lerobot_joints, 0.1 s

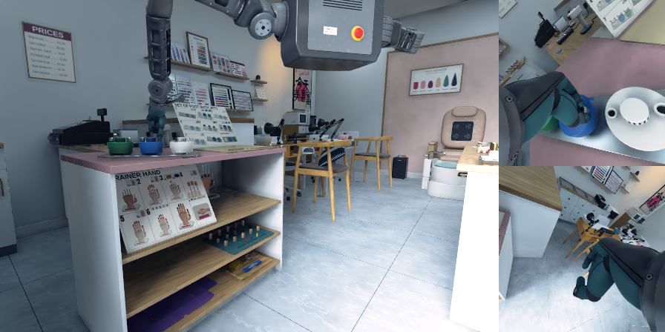R joints 98 70 -75 110 76 -82 40, 544 -333 1260, 1 0 -100, 100 -1 1, 11, tips 17 29 107, 17 65 108, 7 44 74, -10 40 66. L joints 47 114 -106 111 -26 -10 125, 241 628 875, 0 1 -100, -94 -33 0, 6, tips 13 -30 124, 16 -57 125, 6 -45 62, -10 -43 55. Torso joints 428. Base. Camera -900 531 916, 96 -25 -15, -25 -97 0
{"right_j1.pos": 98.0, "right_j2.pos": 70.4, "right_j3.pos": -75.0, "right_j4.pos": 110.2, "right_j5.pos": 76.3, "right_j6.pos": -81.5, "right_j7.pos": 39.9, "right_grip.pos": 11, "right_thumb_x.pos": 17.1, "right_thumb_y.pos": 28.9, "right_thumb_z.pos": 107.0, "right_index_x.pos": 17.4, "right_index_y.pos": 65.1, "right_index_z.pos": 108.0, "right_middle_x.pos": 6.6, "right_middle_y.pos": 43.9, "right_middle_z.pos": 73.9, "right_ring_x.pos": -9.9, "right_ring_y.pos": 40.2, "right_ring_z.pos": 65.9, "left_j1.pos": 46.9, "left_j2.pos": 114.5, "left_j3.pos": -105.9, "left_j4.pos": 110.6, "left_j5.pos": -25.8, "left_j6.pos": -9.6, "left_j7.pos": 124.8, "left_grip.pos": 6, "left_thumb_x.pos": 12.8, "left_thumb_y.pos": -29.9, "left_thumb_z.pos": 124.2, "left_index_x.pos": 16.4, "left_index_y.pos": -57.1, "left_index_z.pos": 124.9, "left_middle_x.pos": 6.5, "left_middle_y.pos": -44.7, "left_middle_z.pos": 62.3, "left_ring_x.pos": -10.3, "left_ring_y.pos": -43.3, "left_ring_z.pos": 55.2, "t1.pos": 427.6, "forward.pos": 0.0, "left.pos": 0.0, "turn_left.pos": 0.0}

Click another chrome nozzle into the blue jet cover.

{"right_j1.pos": 98.0, "right_j2.pos": 70.4, "right_j3.pos": -75.0, "right_j4.pos": 110.2, "right_j5.pos": 76.3, "right_j6.pos": -81.5, "right_j7.pos": 39.9, "right_grip.pos": 11, "right_thumb_x.pos": 17.2, "right_thumb_y.pos": 28.3, "right_thumb_z.pos": 106.8, "right_index_x.pos": 17.9, "right_index_y.pos": 64.9, "right_index_z.pos": 108.2, "right_middle_x.pos": 6.5, "right_middle_y.pos": 43.5, "right_middle_z.pos": 73.5, "right_ring_x.pos": -9.9, "right_ring_y.pos": 40.3, "right_ring_z.pos": 65.3, "left_j1.pos": 46.5, "left_j2.pos": 114.9, "left_j3.pos": -105.3, "left_j4.pos": 110.7, "left_j5.pos": -25.5, "left_j6.pos": -9.4, "left_j7.pos": 124.5, "left_grip.pos": 0, "left_thumb_x.pos": 15.8, "left_thumb_y.pos": -38.8, "left_thumb_z.pos": 122.2, "left_index_x.pos": 17.3, "left_index_y.pos": -49.6, "left_index_z.pos": 122.8, "left_middle_x.pos": 6.5, "left_middle_y.pos": -44.7, "left_middle_z.pos": 62.2, "left_ring_x.pos": -10.3, "left_ring_y.pos": -43.3, "left_ring_z.pos": 55.1, "t1.pos": 427.7, "forward.pos": -0.1, "left.pos": -0.1, "turn_left.pos": 0.0}
